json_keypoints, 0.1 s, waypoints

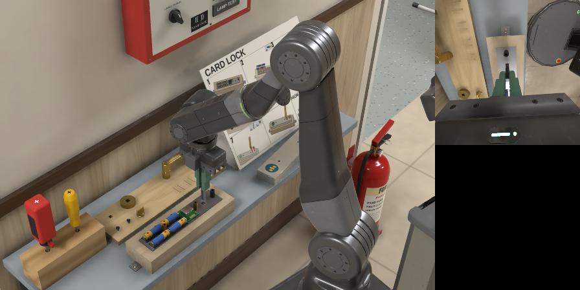R 443 88 115, 0 0 -100, -98 -20 0, 7. Base. Camera -528 786 1204, 62 -47 -63, -60 -80 1
{"arm": {"points": [442.6, 88.1, 234.9, 455.8, 90.6, 114.9, 429.5, 85.2, 114.9]}, "base": [0.0, 0.0, 0.000]}

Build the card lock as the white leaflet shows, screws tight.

{"arm": {"points": [442.8, 87.8, 229.6, 452.7, 89.3, 109.6, 433.0, 85.9, 109.6]}, "base": [0.1, 0.4, 0.000]}
